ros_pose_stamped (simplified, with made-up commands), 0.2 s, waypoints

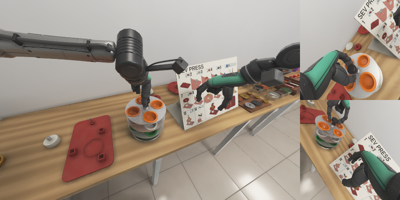R 446 -236 177, 0 0 -100, 70 72 0, 64, tips 15 8 125, 23 86 125, 6 86 126, -10 40 66, -22 39 59. L 450 18 189, 0 1 -100, -100 6 0, 37, tips 15 -21 124, 24 -73 125, 7 -73 125, -10 -40 66, -22 -39 59. Base. Head 0 32. Camera 148 0 438, 77 0 -64, 0 -100 0
right_pose: {position: {x: 0.4456, y: -0.2360, z: 0.1773}, orientation: {x: 0.376, y: 0.927, z: 0.000, w: 0.000}}
right_gripper: {position: 0.0635}
right_thumb: {thumb_x: 0.0152, thumb_y: 0.0075, thumb_z: 0.1245}
right_index: {index_x: 0.0234, index_y: 0.0862, index_z: 0.1254}
right_middle: {middle_x: 0.0064, middle_y: 0.0860, middle_z: 0.1256}
right_ring: {ring_x: -0.0097, ring_y: 0.0401, ring_z: 0.0659}
right_little: {little_x: -0.0217, little_y: 0.0394, little_z: 0.0592}
left_pose: {position: {x: 0.4496, y: 0.0179, z: 0.1891}, orientation: {x: -0.687, y: 0.727, z: 0.002, w: 0.002}}
left_gripper: {position: 0.0373}
left_thumb: {thumb_x: 0.0149, thumb_y: -0.0206, thumb_z: 0.1242}
left_index: {index_x: 0.0236, index_y: -0.0726, index_z: 0.1250}
left_middle: {middle_x: 0.0067, middle_y: -0.0730, middle_z: 0.1249}
left_ring: {ring_x: -0.0103, ring_y: -0.0403, ring_z: 0.0656}
left_little: {little_x: -0.0217, little_y: -0.0395, little_z: 0.0590}
base: {forward: 0.0000, left: 0.0000, turn_left: 0.000}
head: {pan: -0.001, tilt: 0.560}

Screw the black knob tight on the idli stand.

right_pose: {position: {x: 0.4454, y: -0.2364, z: 0.1772}, orientation: {x: 0.376, y: 0.927, z: 0.000, w: 0.000}}
right_gripper: {position: 0.0642}
right_thumb: {thumb_x: 0.0144, thumb_y: 0.0073, thumb_z: 0.1245}
right_index: {index_x: 0.0243, index_y: 0.0863, index_z: 0.1254}
right_middle: {middle_x: 0.0064, middle_y: 0.0862, middle_z: 0.1256}
right_ring: {ring_x: -0.0097, ring_y: 0.0400, ring_z: 0.0656}
right_little: {little_x: -0.0214, little_y: 0.0395, little_z: 0.0584}
left_pose: {position: {x: 0.4501, y: 0.0183, z: 0.1894}, orientation: {x: -0.844, y: 0.536, z: 0.003, w: 0.008}}
left_gripper: {position: 0.0368}
left_thumb: {thumb_x: 0.0150, thumb_y: -0.0203, thumb_z: 0.1243}
left_middle: {middle_x: 0.0066, middle_y: -0.0728, middle_z: 0.1248}
left_little: {little_x: -0.0215, little_y: -0.0396, little_z: 0.0592}
head: {pan: -0.001, tilt: 0.557}
